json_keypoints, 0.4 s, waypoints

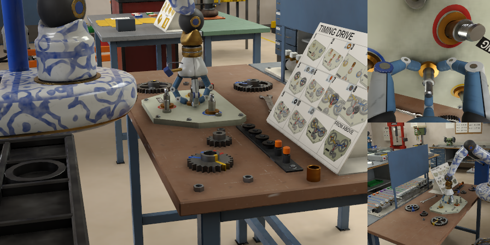R 427 232 15, 0 0 -100, 9 100 0, 35, tips 0 -26 132, 22 13 132, -21 12 132. Base. Camera 34 -1404 452, 21 94 -28, 97 -22 -3
{"arm": {"points": [426.8, 231.5, 135.0, 424.4, 204.6, 15.0, 429.5, 259.0, 15.1], "thumb": [0.0, -25.8, 131.6], "index": [21.9, 12.8, 131.6], "middle": [-21.4, 12.4, 131.9]}, "base": [0.0, 0.0, 0.000]}

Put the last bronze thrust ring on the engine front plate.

{"arm": {"points": [427.2, 230.2, 134.2, 424.9, 203.3, 14.2, 430.1, 257.8, 14.3], "thumb": [0.0, -26.9, 131.6], "index": [23.0, 12.7, 131.5], "middle": [-22.3, 12.3, 131.7]}, "base": [0.1, -0.2, 0.000]}
